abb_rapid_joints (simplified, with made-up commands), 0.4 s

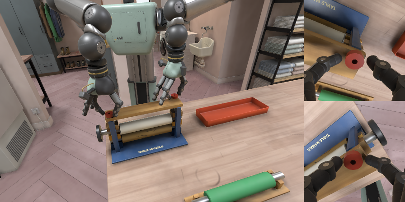R joints 111 -5 -122 62 -70 35 -104, 618 13 217, -1 0 -100, -16 -99 0, 33, tips 0 -27 145, 23 85 143, 0 24 146, -23 85 143. L joints 122 48 -121 117 -74 16 107, 474 254 215, 0 -1 -100, -65 76 0, 36, tips 0 28 145, 23 -87 140, 0 -26 147, -23 -88 140. Torso joints 855. Base. Camera 1071 243 544, -85 -12 -52, -11 99 -5
T_ROB_R: MoveAbsJ [111.5,-4.9,-122.3,62.0,-69.5,34.8,-103.8], v10, fine, tool0;
T_ROB_R: g_MoveTo 33.0;
T_ROB_R: Set_thumb [0.0,-27.1,144.7];
T_ROB_R: Set_index [23.0,84.7,142.6];
T_ROB_R: Set_middle [0.0,23.6,145.9];
T_ROB_R: Set_ring [-23.0,84.8,142.5];
T_ROB_L: MoveAbsJ [121.8,47.6,-121.3,117.2,-73.9,15.7,106.8], v10, fine, tool0;
T_ROB_L: g_MoveTo 36.1;
T_ROB_L: Set_thumb [0.0,27.6,144.6];
T_ROB_L: Set_index [23.0,-87.1,140.5];
T_ROB_L: Set_middle [0.0,-26.1,146.6];
T_ROB_L: Set_ring [-23.0,-87.8,140.1];
Set_torso [854.8];
Set_base [0.0,0.0,0.0];

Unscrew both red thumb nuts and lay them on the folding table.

T_ROB_R: MoveAbsJ [110.0,-4.4,-119.2,61.0,-72.7,32.4,-54.8], v40, fine, tool0;
T_ROB_R: g_MoveTo 35.8;
T_ROB_R: Set_thumb [0.0,-27.3,144.6];
T_ROB_R: Set_index [23.0,100.3,131.2];
T_ROB_R: Set_middle [0.0,24.7,145.9];
T_ROB_R: Set_ring [-23.0,100.4,131.1];
T_ROB_L: MoveAbsJ [125.1,46.2,-125.6,117.9,-70.8,16.6,56.7], v50, fine, tool0;
T_ROB_L: g_MoveTo 37.6;
T_ROB_L: Set_thumb [0.0,28.5,144.5];
T_ROB_L: Set_index [23.0,-100.9,130.6];
T_ROB_L: Set_middle [0.0,-27.2,146.7];
T_ROB_L: Set_ring [-23.0,-101.8,129.9];
Set_base [-0.1,-0.1,0.0];
